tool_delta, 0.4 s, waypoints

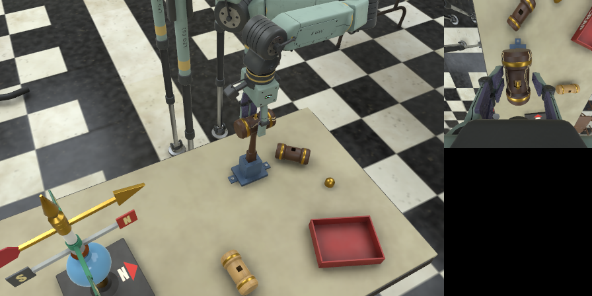R 88 688 638, 0 100 0, 44 0 -90, 56. Base. Camera 1657, 1 78 62, 100 -1 0

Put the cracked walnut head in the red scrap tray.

R500500508500500500449 B500500500
